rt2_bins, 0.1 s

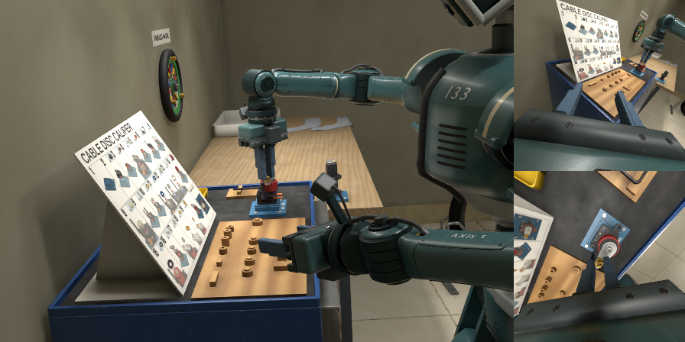R 416 -382 100, 0 0 -100, -76 -65 0, 16. L 396 146 144, 55 -81 -20, -83 -56 0, 60. Base. Camera 419 953 466, 1 -97 -26, -100 1 -8

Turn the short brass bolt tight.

0 128 128 128 128 128 172 218 128 128 128 128 128 128 116 128 128 128
